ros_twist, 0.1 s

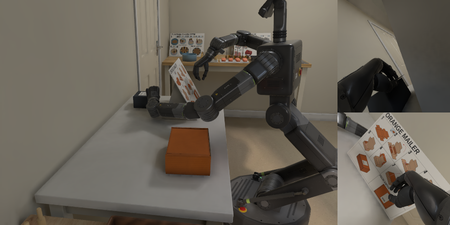R 447 35 961, 0 0 -100, 67 74 0, 10, tips 15 35 124, 21 60 125, 4 60 125, -12 60 122, -27 62 110. L 647 237 878, 55 -72 -42, -25 34 -91, 0, tips 15 -42 124, 21 -55 125, 4 -55 125, -13 -53 122, -28 -52 109. Base. Camera -253 1477 1330, 51 -79 -35, -84 -54 -1

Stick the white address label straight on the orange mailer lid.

right_twist: {linear: {x: 0.000, y: 0.000, z: 0.000}, angular: {x: 0.00, y: 0.00, z: 0.00}}
right_gripper: {position: 0.010}
right_thumb: {thumb_x: 0.000, thumb_y: 0.000, thumb_z: 0.000}
right_index: {index_x: 0.000, index_y: 0.000, index_z: 0.000}
right_middle: {middle_x: 0.000, middle_y: 0.000, middle_z: 0.000}
right_ring: {ring_x: 0.000, ring_y: 0.000, ring_z: 0.000}
right_little: {little_x: 0.000, little_y: 0.000, little_z: 0.000}
left_twist: {linear: {x: 0.001, y: -0.002, z: 0.014}, angular: {x: -0.10, y: -0.01, z: 0.00}}
left_gripper: {position: 0.000}
left_thumb: {thumb_x: 0.000, thumb_y: 0.000, thumb_z: 0.000}
left_index: {index_x: 0.000, index_y: 0.000, index_z: 0.000}
left_middle: {middle_x: 0.000, middle_y: 0.000, middle_z: 0.000}
left_ring: {ring_x: 0.000, ring_y: 0.000, ring_z: 0.000}
left_little: {little_x: 0.000, little_y: 0.000, little_z: 0.000}
cmd_vel: {linear: {x: 0.000, y: 0.000}, angular: {z: 0.00}}
